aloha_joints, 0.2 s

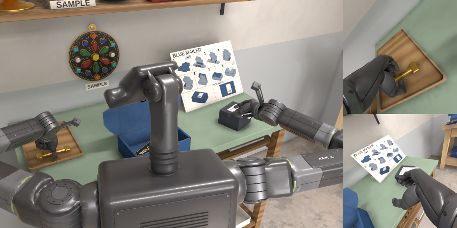R joints 68 99 -55 124 54 -37 116, 513 -392 969, 60 56 -57, 68 -73 -1, 50, tips 15 14 124, 21 79 125, 4 79 125, -13 80 121, -28 81 109. L joints 107 57 -107 101 57 -63 71, 588 317 807, -1 0 -100, -96 -28 1, 16, tips 17 -25 106, 17 -68 108, 6 -43 75, -10 -40 66, -22 -39 60. Torso joints 173. Base. Camera -454 127 1569, 83 -22 -51, -24 -97 4
[1.876, 1.003, -1.865, 1.761, 0.988, -1.098, 1.240, 0.16, 0.017, -0.025, 0.106, 0.017, -0.068, 0.108, 0.006, -0.043, 0.075, -0.010, -0.040, 0.066, -0.022, -0.039, 0.060, 1.183, 1.720, -0.968, 2.167, 0.935, -0.644, 2.024, 0.52, 0.015, 0.014, 0.124, 0.021, 0.079, 0.125, 0.004, 0.079, 0.125, -0.013, 0.080, 0.121, -0.028, 0.081, 0.109, 0.173, 0.000, 0.000, 0.000]

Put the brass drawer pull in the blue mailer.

[1.872, 0.999, -1.889, 1.759, 0.971, -1.075, 1.261, 0.17, 0.017, -0.025, 0.106, 0.017, -0.069, 0.108, 0.006, -0.043, 0.074, -0.010, -0.040, 0.066, -0.021, -0.039, 0.060, 1.182, 1.720, -0.969, 2.167, 0.932, -0.643, 2.026, 0.52, 0.015, 0.014, 0.124, 0.021, 0.079, 0.125, 0.004, 0.079, 0.125, -0.013, 0.080, 0.121, -0.028, 0.081, 0.109, 0.174, 0.000, 0.000, 0.000]
